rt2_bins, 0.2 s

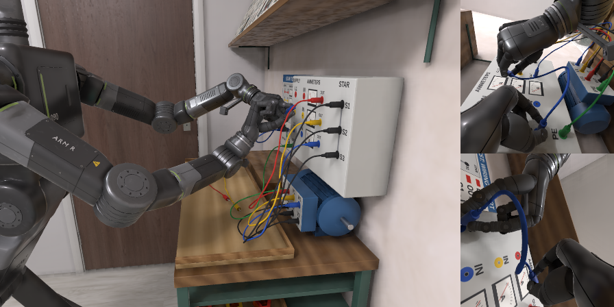R 658 -6 319, 92 -27 30, -8 60 80, 2, tips 16 35 124, 16 57 126, 7 45 63, -10 43 56, -22 42 51. L 679 107 247, 67 -17 -72, -3 97 -26, 2, tips 15 -33 125, 16 -56 126, 7 -44 66, -10 -42 59, -21 -41 54. Base. Camera 415 -754 418, 11 96 -28, 99 -11 -1

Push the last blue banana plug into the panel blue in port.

0 128 128 128 128 128 128 255 128 128 128 128 128 128 128 128 128 128 128 128 128 128 128 132 128 128 129 127 129 255 128 128 128 128 128 128 128 128 128 128 128 128 128 128 128 128 128 128
